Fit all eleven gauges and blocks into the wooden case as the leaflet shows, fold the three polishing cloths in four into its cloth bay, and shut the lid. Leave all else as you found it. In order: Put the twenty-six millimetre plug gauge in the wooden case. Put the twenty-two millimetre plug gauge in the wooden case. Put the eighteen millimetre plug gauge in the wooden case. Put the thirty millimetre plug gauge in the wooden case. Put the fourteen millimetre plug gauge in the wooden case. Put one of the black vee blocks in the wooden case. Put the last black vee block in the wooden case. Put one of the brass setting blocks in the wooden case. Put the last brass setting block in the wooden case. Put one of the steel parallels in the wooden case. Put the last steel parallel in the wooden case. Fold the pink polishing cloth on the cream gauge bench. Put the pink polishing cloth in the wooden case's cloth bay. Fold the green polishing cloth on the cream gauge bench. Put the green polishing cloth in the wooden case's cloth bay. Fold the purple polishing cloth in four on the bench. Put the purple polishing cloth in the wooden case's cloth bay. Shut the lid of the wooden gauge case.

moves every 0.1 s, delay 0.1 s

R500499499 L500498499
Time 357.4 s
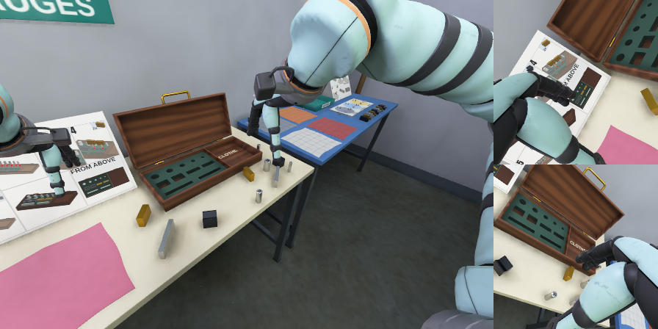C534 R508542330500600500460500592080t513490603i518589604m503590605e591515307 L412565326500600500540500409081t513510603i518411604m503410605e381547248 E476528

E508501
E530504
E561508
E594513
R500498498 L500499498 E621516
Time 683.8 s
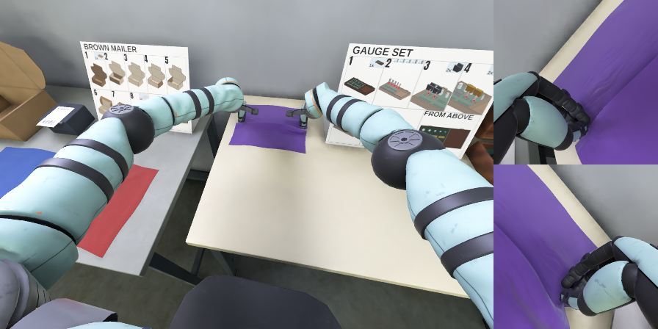C552 R547625390500600500516500599003t512532604i518548605m503548604e558560297 L490625398500600500485500401000t511464602i518453604m503454604e440562319 E511546

Rt501494501i498508501 Lt502509502m501494501
Rt501489501i500505501m501508501 Lt502514502i499489500m501491501
Rt500486501i500506501m501511501 Lt502517502i500489500m501489501
Rt500486501i501506501m501511501 Lt501517502m500489501
Rt500487500m500508500 Lt501515501i501499501
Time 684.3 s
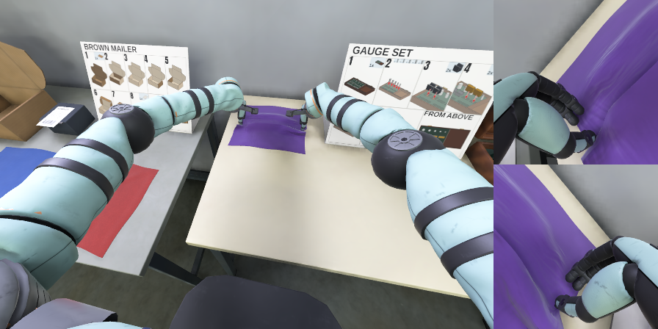C552 R547625390500600500516500599020t513524604i517557605m504557605e558560297 L490625398500600500485500401023t513476604i517437604m504442605e440562319 E511546

Rm500506500 Lt500504501i501498501m500497500
Rt500492500m499503500 Lt500492499i500503500m500503499
Rt500505500i500499500m499500500 Lt501481496i500508498m500508498
Rt501518497i500492498m499495499 Lt502473491i499515497m500511497
Rt502530492i500484495m500491498 Lt502476491i500514497m500509498
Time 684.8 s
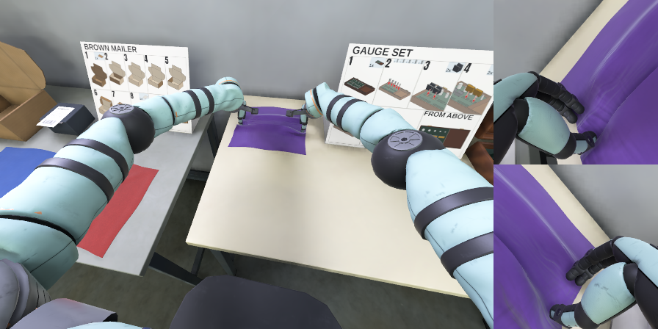C552 R547625390500600500516500599031t513517604i517558605m504562605e558560297 L490625398500600500485500401017t514471603i518440604m504443604e440562319 E511546

Rt503532488i500481493m500489497 Lt501488496i500507499
Rt502520491i500488495m500493498 Lt500498500i500502500m500501501
Rt500499500i500502500m500501500 Lt499509503i500497501m500496501
Rt499482505i500512503m500508503 Lt498521505i500492502m500490502
Rt498476506i500515503m500510503 Lt498525505i500490502m499489502
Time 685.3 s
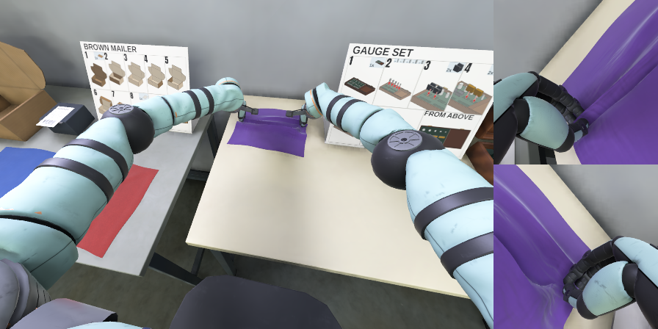C552 R547625390500600500516500599001t514538599i518549602m503554603e558560297 L490625398500600500485500401003t514463601i517446604m504447604e440562319 E511546

Rt499478504m500509502 Lt499520503i500489502m499489502
Ri500510501m500507501 Lt499515501i501491501m499492501
Rt500493500i499507500 Lt500511500i501494500m500494500
Rt500495500m500504500 Lt500510500i501494500
Rm500503501 Lt500509500
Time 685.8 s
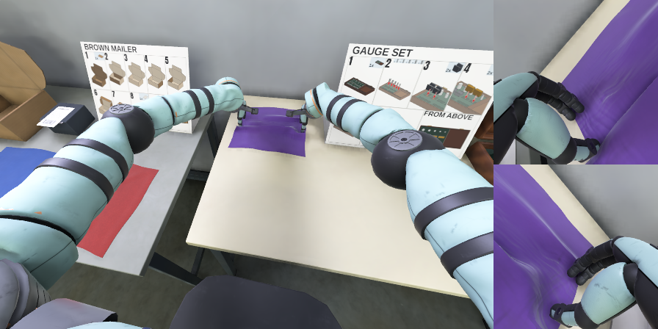C552 R547625390500600500516500599036t513515604i518564605m503564605e558560297 L490625398500600500485500401036t512484604i518436605m503435605e440562319 E511546

Rt500497501
Rt500492501i500507500m501507501 Lt501511500i500492500m500493500
Rt500492500i500507500m501508500 Lt501509500i500492500m500493500
Rt500492500m501508500 Li499492500m500493500
Ri500499500m500506500 Lt501505500
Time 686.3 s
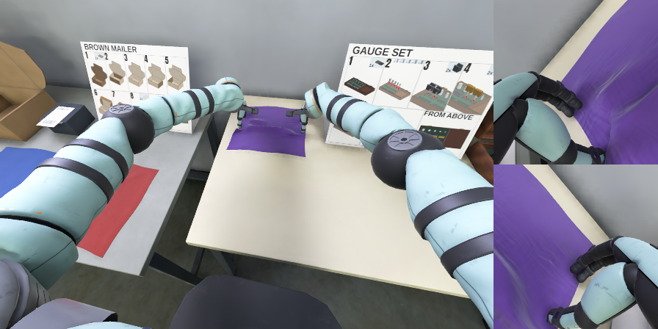C552 R547625390501600500516500599048t513510605i517571605m504569605e558560297 L490625398500600500485500401050t512493604i518430605m503430605e440562319 E511546

Rt500490499i500502500m500510500 Lt501510499i499490499m500491500
Rt500490499i500503500m499510500
Rt500491499 Li500492499
Rt500496500i501502500 Lt501503500i501500500m500497500
Rt500504501i500497501m500500501 Lt500493501i500508501m500502501
